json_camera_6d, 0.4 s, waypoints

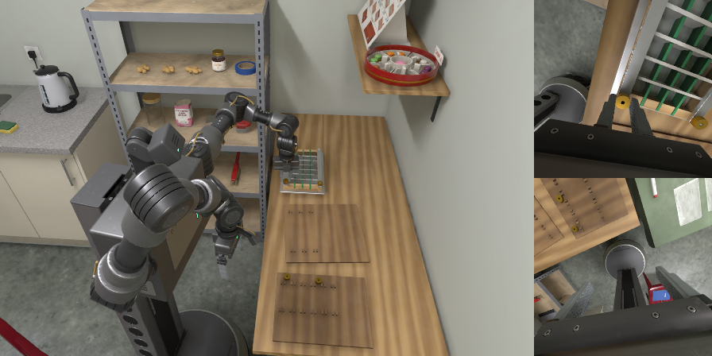R -104 236 1153, 1 75 66, -25 64 -73, 110. L 87 3 1808, 1 75 66, 100 -2 1, 25. Base. Camera 1268, -1 -75 -66
{"right": {"position": [-0.104, 0.236, 1.153], "rotation": [0.967, 0.162, -0.195, -0.254, 0.639, -0.726], "gripper": 0.110}, "left": {"position": [0.087, 0.003, 1.808], "rotation": [-0.021, -0.659, 0.752, 1.000, -0.019, 0.011], "gripper": 0.025}, "base": [0.000, 0.000, 0.000]}

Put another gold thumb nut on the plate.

{"right": {"position": [-0.104, 0.236, 1.153], "rotation": [0.967, 0.162, -0.195, -0.254, 0.639, -0.726], "gripper": 0.110}, "left": {"position": [0.087, 0.004, 1.809], "rotation": [-0.021, -0.659, 0.752, 1.000, -0.019, 0.011], "gripper": 0.040}, "base": [0.000, 0.000, 0.000]}
